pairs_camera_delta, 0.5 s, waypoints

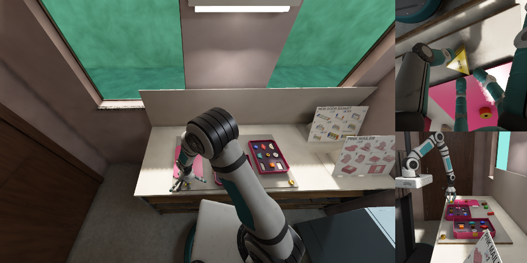R -68 326 865, 0 66 75, -25 -73 64, 40, tips 0 -28 147, 111 -36 131, 16 23 147, -16 23 147, -111 -36 131. Base. Camera 920, 0 -66 -76

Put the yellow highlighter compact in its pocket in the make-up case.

position x=+1 y=+8 z=+8 rotation rx=+0.5 ry=+0.1 rz=+0.2 grip=-1 thumb thumb_x=+0 thumb_y=+2 thumb_z=+0 index index_x=+2 index_y=-1 index_z=-2 middle middle_x=-1 middle_y=-2 middle_z=+0 ring ring_x=+1 ring_y=-2 ring_z=+0 little little_x=-3 little_y=-1 little_z=-3 | base forward=+0 left=+0 turn_left=+0.0
